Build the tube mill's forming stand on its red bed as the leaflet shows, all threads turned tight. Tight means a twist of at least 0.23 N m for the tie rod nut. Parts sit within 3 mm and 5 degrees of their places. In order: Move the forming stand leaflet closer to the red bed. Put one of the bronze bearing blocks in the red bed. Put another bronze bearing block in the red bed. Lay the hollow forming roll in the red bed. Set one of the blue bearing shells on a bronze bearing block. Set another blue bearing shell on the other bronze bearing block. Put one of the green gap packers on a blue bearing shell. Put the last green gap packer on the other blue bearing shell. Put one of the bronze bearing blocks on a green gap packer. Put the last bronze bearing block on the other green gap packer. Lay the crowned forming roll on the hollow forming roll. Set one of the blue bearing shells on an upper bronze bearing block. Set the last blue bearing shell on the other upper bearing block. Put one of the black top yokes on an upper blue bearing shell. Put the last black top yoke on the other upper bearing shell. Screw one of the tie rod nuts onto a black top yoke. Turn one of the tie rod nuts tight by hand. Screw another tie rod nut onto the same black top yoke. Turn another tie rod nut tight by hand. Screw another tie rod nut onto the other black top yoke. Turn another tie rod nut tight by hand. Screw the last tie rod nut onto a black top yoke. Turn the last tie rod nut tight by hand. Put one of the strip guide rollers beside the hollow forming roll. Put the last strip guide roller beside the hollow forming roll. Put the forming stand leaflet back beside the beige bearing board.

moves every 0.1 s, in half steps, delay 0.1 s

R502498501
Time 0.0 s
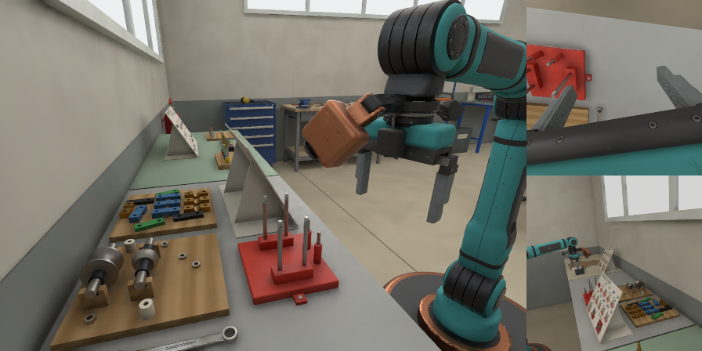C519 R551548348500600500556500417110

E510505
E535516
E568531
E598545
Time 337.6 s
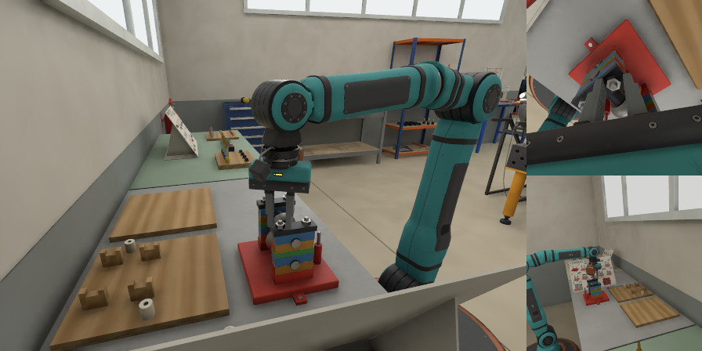C519 R507570370500600500401500512025

R502498502500366500500
R502498500500366500500
R502498501500366500500
R502498501499366502500
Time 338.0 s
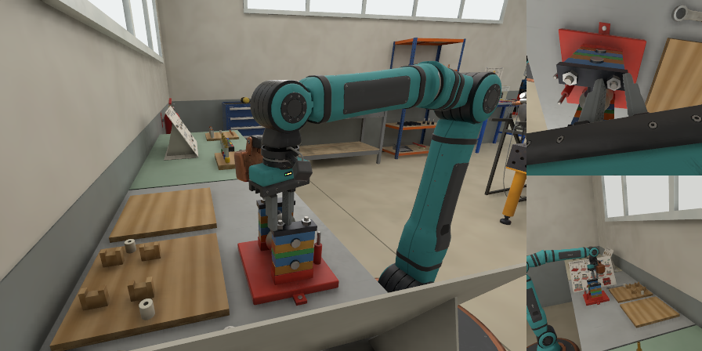C519 R507570370501600500424501435025

R501498501499366501500
R503498501500366500500
R503498501500366500500
R502498500500366500500
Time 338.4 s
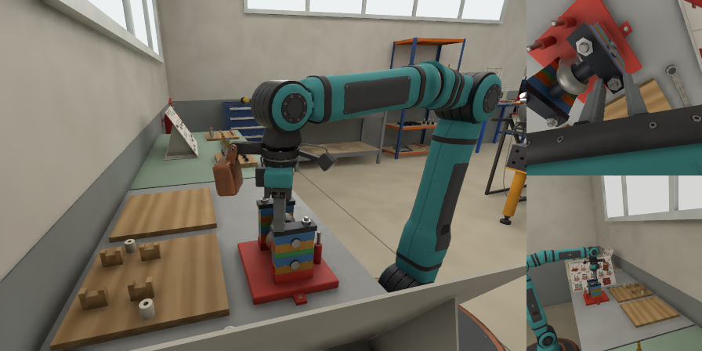C519 R507570370500600501497501400025

R502498502500366500500
R502498501500366500500
R502498501498366499500
R502498501498366499500
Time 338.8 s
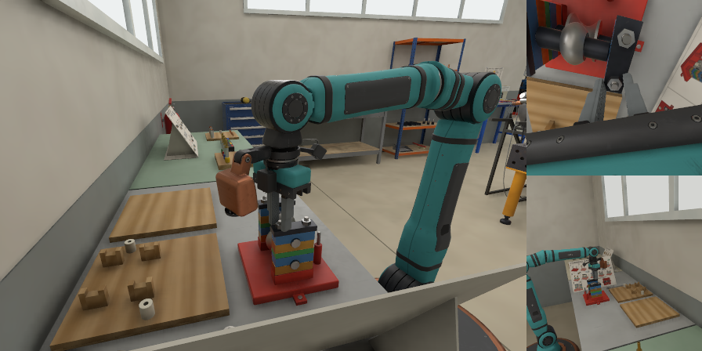C519 R508570370500600501572501431025

R501498502500366500500
R501498502500366500500
R502498501500366500500
R502498500500366498500
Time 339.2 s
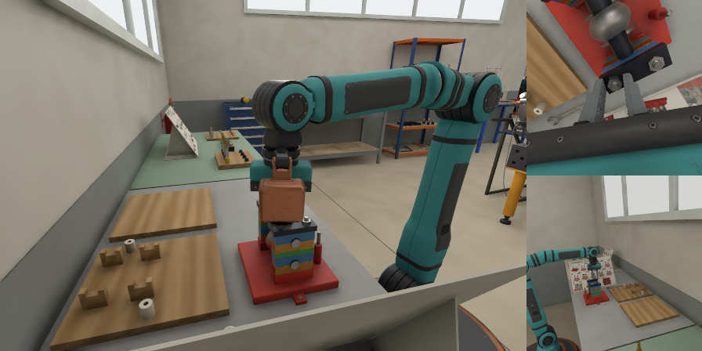C519 R507570370500600500600500506025

R502498500500366498500
R502498501500366500500
R502498501500366500500
R501496501500366500500
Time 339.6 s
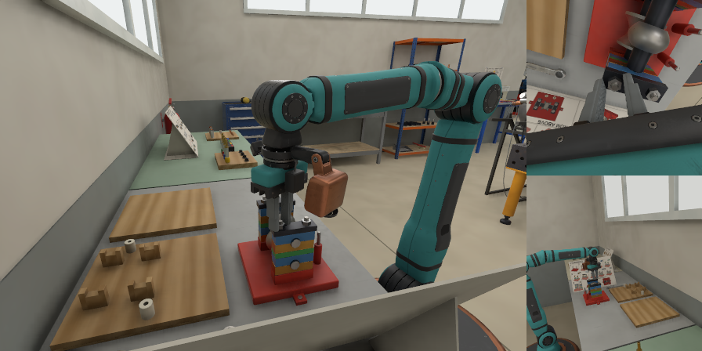C519 R507570370500600500562500578025

R501498502502388499500
R501498502502430499500
R502498500
hold
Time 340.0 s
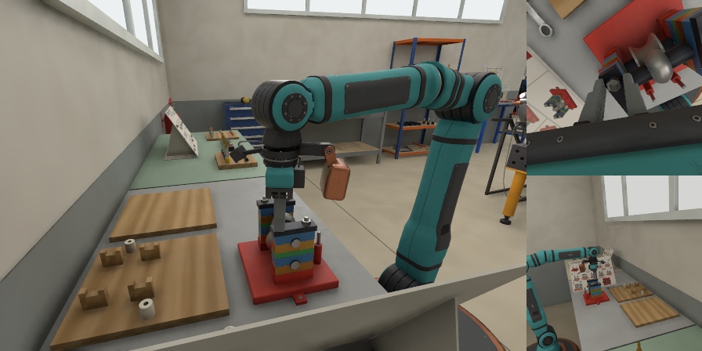C519 R507570370500600500507500600025

hold
hold
R502498502500500500475
hold
hold
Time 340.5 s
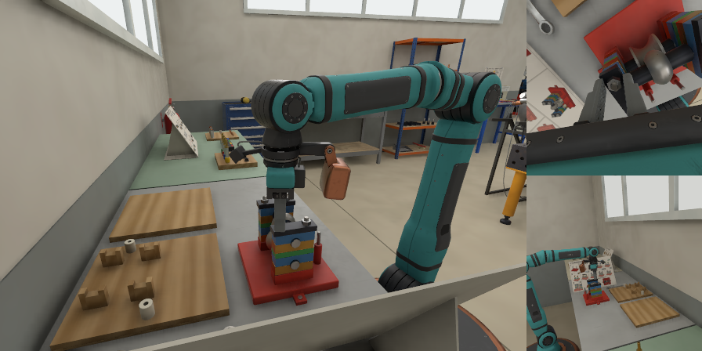C519 R507570370500600501505499600017

hold
R502498502498522500500
R502498502498564500500
R502498502500604500500
